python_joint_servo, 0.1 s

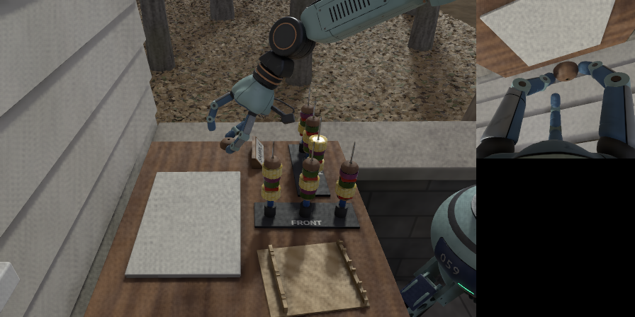R joints 41 15 98 33 33 -84, 480 -351 232, 51 -17 -84, 82 39 41, 46, tips 0 -9 147, 40 23 147, -33 19 147. Torso joints 211. Base. Camera 724 314 656, -31 -76 -57, -92 38 -1
arm.servo_j([0.722, 0.256, 1.707, 0.584, 0.577, -1.465])
arm.gripper.move(0.046)
arm.move_thumb(0.000, -0.009, 0.147)
arm.move_index(0.040, 0.023, 0.147)
arm.move_middle(-0.033, 0.019, 0.147)
torso.move(0.211)
base.move(0.000, 0.000, 0.000)

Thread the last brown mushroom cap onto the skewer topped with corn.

arm.servo_j([0.830, 0.151, 1.823, 0.669, 0.642, -1.641])
arm.gripper.move(0.031)
arm.move_thumb(0.000, -0.007, 0.146)
arm.move_index(0.036, 0.020, 0.147)
